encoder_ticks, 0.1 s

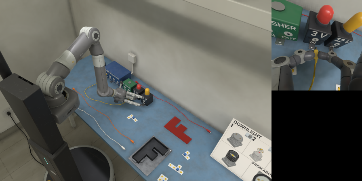R joints -5 69 -16 126 34 -70 107, 559 -187 53, 67 -40 -62, -22 -91 34, 6, tips 0 -17 157, 30 126 156, 0 12 159, -30 123 158. Torso joints 894. Base. Camera -423 -861 1324, 59 38 -71, 54 -84 -1
1989,2833,1867,3485,2435,1253,3261,6,0,-17,157,30,126,156,0,12,159,-30,123,158,894,0,0,2048

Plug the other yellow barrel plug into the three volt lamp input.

1994,2846,1868,3461,2429,1267,3256,0,0,-6,151,30,128,154,0,-6,147,-30,124,157,895,0,0,2048
